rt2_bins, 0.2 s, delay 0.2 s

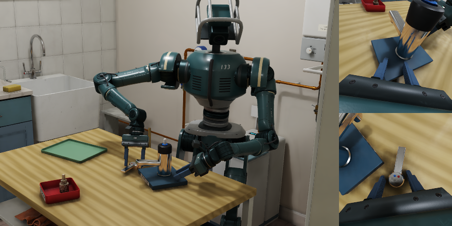R 441 -257 23, 45 8 -89, 18 -98 0, 57. L 522 -44 36, 8 -84 -54, -100 -9 0, 40. Base. Camera 2095 343 753, -93 -25 -28, -27 96 2

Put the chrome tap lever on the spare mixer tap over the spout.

0 128 128 128 128 129 128 124 128 128 128 128 128 128 161 128 128 128
